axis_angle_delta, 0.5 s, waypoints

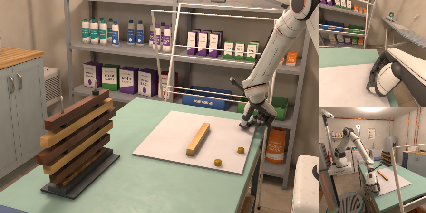R 390 -563 7, 30 -17 -94, -51 -86 0, 6, tips 25 46 154, 25 85 156, 9 62 103, -14 57 92, -30 56 83. Base. Camera 221 1047 664, 32 -88 -34, -94 -35 2

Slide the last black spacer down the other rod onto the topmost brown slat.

position: 0.0 0.0 0.0; gripper: 0.0; thumb: 0.0 0.4 0.0; index: 0.0 -0.4 -0.1; middle: 0.0 -0.1 -0.9; ring: 0.0 0.1 -0.8; little: 0.1 0.2 -0.7
base: 0.0 0.0 0.0
